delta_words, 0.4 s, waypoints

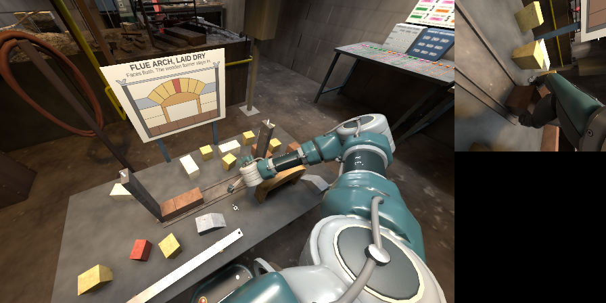R 113 632 426, 45 86 23, -47 1 88, 58, tips 15 9 125, 24 82 126, 7 82 125, -10 42 56, -22 42 51. Base. Camera 684, 0 75 66, 100 0 0

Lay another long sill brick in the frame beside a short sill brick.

R left 27 up 107 near 6 tipnear 1 cw 11 tipleft 4 open 24t500489500i500513500m500512500r500498509l500498507 B500500500
